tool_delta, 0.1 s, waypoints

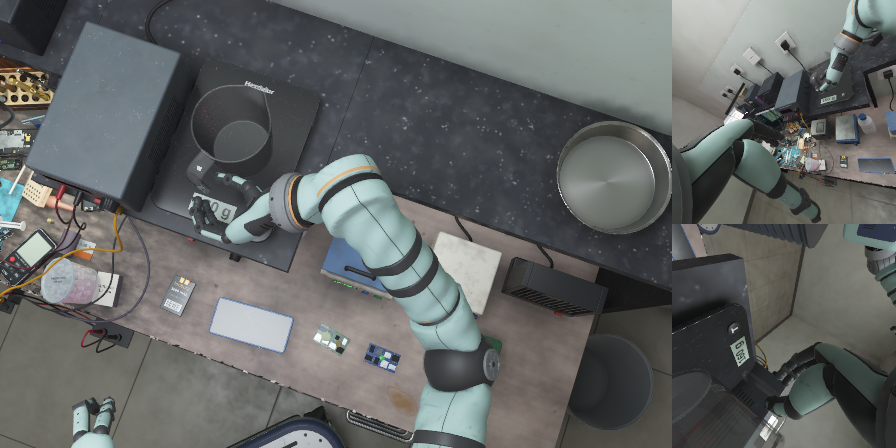R -150 894 187, -66 45 60, -57 21 -79, 24, tips 12 21 105, 17 58 105, 4 58 106. L -210 762 -100, 0 100 0, 43 0 -90, 81, tips 13 10 103, 18 -89 104, 3 -89 105. Camera 2208, 0 99 16, 100 0 0

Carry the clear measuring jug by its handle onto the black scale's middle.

R485483430500500500500i501499500m500500500 L500501500500500500500
